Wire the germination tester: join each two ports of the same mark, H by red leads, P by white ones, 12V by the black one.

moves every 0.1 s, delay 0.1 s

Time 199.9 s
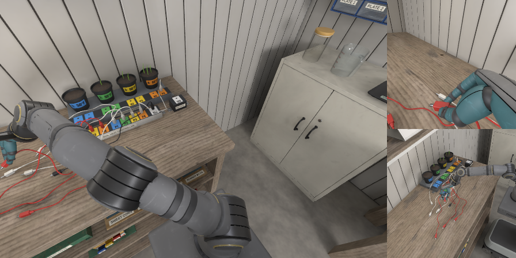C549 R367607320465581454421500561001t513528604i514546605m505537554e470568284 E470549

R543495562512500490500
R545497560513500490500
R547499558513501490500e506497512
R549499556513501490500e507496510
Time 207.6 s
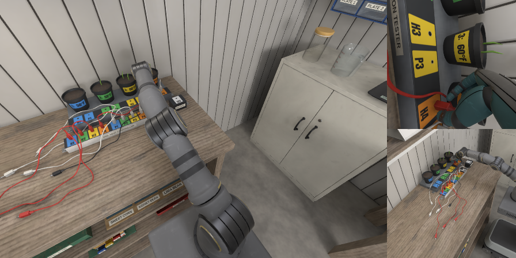C549 R449627427538585537423507564013t513521604i513557605m505537558e482582323 E470549

R495488495i500499500
R495484494m500500502
R495480494
R493472486500500501500m500500502
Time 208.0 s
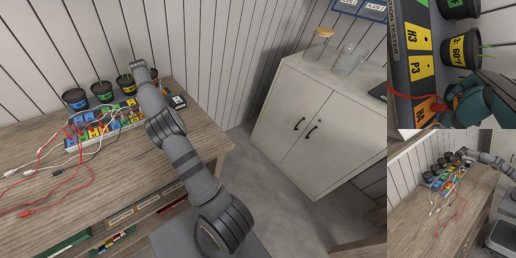C549 R447624425538585537423507564013t513521604i513558605m505536561e482581322 E470549

R487464475499501502500
R480461459497502505500
R474463446494504508500
R471472438492506512500
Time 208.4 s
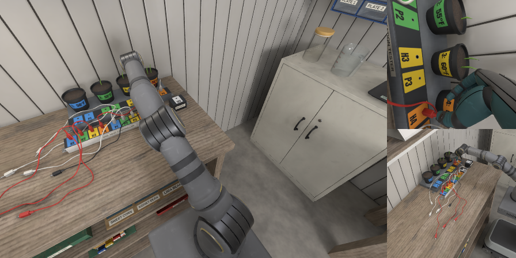C549 R443614417536586535424506564013t513521604i513558605m505536562e482575317 E470549

R469481435491507514500
R469490433490507515500
R469495433489507515500
R468498432489507515500
